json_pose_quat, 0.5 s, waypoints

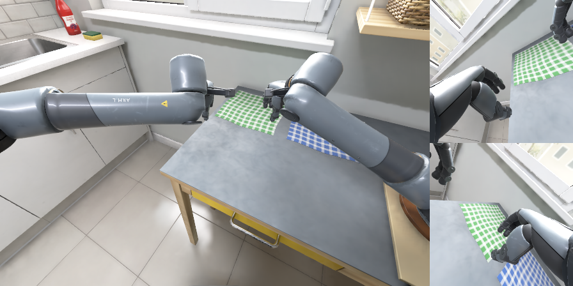R 611 -184 887, 17 0 -99, 98 5 17, 44, tips 17 17 124, 26 77 125, 6 77 125, -13 40 67. L 617 25 888, 18 -1 -98, -98 8 -18, 44, tips 17 -16 123, 26 -77 125, 6 -77 125, -13 -40 66. Base. Head 0 45. Camera 132 0 1217, 71 0 -71, 0 -100 0
{"right": {"position": [0.611, -0.184, 0.887], "rotation": [0.059, 0.685, 0.724, 0.059], "gripper": 0.044, "thumb": [0.017, 0.017, 0.124], "index": [0.026, 0.077, 0.125], "middle": [0.006, 0.077, 0.125], "ring": [-0.013, 0.040, 0.067]}, "left": {"position": [0.617, 0.025, 0.888], "rotation": [0.060, -0.674, 0.733, -0.066], "gripper": 0.044, "thumb": [0.017, -0.016, 0.123], "index": [0.026, -0.077, 0.125], "middle": [0.006, -0.077, 0.125], "ring": [-0.013, -0.040, 0.066]}, "base": [0.000, 0.000, 0.000], "head": [-0.002, 0.785]}

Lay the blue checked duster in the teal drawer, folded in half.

{"right": {"ring": [-0.013, 0.041, 0.067]}, "left": {"middle": [0.006, -0.077, 0.124]}, "base": [0.000, 0.000, -0.028], "head": [0.000, 0.785]}
